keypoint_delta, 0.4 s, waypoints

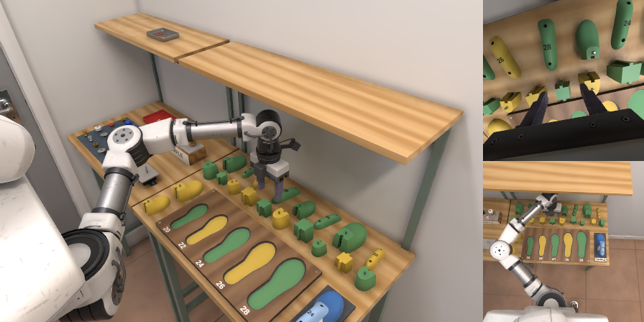R 44 682 773, 0 100 0, 64 -1 -77, 61. Base. Camera 765, -3 59 81, 100 6 0

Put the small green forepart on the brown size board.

R608527492501501500500501500
